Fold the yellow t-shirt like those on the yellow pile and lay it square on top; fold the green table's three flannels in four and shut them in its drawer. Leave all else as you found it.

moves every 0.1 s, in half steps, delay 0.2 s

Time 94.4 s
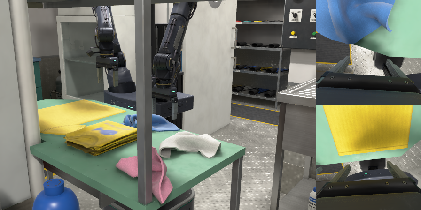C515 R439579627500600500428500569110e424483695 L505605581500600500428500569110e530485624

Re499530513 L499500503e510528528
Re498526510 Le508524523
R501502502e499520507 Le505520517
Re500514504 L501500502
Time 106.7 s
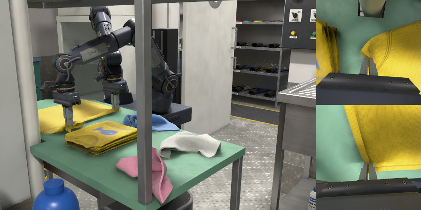C515 R451603603504600497426505567004e428498664 L415599537504600498426505567004e478516575

R491482510488500488500 L478452520491500489500
R491484510488500488500 L472454525491500489500
R490486511491500489500 L470460531492500491500
R488486512491500489500 L468466531490500491500
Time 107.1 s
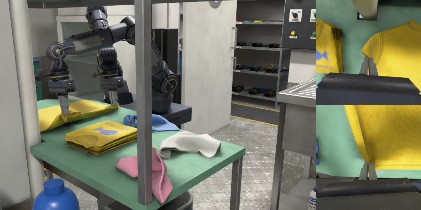C515 R449599604512599489427517566004e423495670 L411589541511599491426514566004e474514580

R488488514490500487500 L465468535489500490500
R488492514490500487500 L461474536491500489500
R488494514488500488500 L459480537491500489500
R488494514489500490500 L461488536491500489500
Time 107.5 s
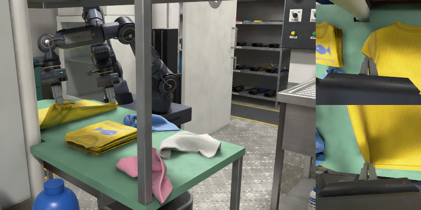C515 R447597607521596482429528565004e417494677 L404582547518597484428524565004e466514585

R487496514491500489500 L460492539492500491500
R488500514490500487500 L458498540492500491500
R488500512488500488500 L460504539491500489500
R490502511489500490500 L462510538489500490500
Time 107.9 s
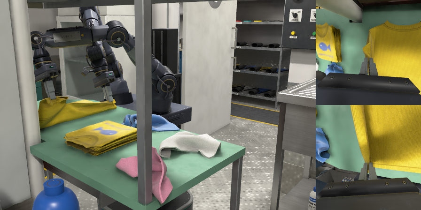C515 R444596610529592474432539562004e411494684 L395579556526594478430534563004e455518592

R490504511491500489500 L461516536489502490500
R492506512490500487500 L465520535492502491500
R491508510490500487500 L470526531492500491500
R492508508489500490500 L472530527490500491500
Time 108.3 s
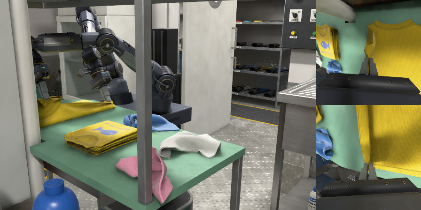C515 R441597612538586466437551558004e404495689 L385583564534589470434545560004e441528601

R496508506489500490500 L475534524492500491500
R499510507491500489500 L478538520491500489500
R496510506491500489500 L482542519492500491500
R497510503 L488540514494500496500
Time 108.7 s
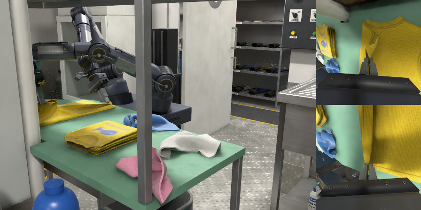C515 R439599614545579459441561554004e396498691 L379591570541584464438554556004e432540607

R501508502 L495534509497500499500
R503508501500500500500 L498530505
R503506501 L499526503
R502504499 L501522502
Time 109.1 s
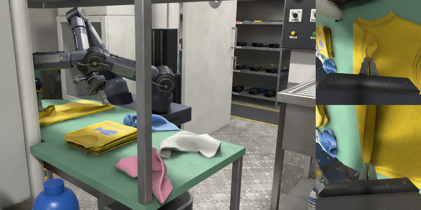C515 R439601614547577457443564552004e392500691 L377599572543582462439557555004e429547609

R504504498 L503516501
hold
R503500501
hold
